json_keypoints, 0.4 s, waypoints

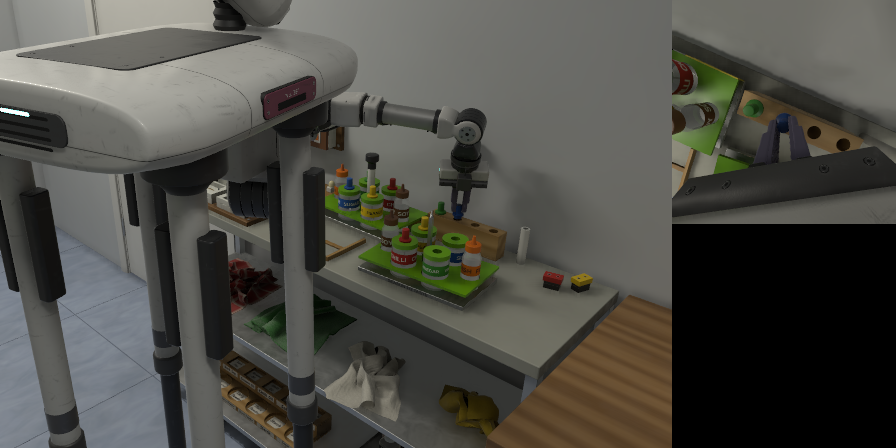R 719 -266 102, 24 8 -97, 33 -94 0, 14. Base. Camera -710 -616 709, 82 39 -42, 44 -90 2
{"arm": {"points": [690.5, -275.7, 218.0, 713.6, -249.7, 101.9, 724.8, -281.8, 101.9]}, "base": [0.0, 0.0, 0.000]}

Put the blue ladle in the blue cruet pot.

{"arm": {"points": [670.1, -280.8, 287.9, 695.4, -261.4, 171.8, 702.1, -280.4, 171.8]}, "base": [-0.1, 0.2, 0.000]}
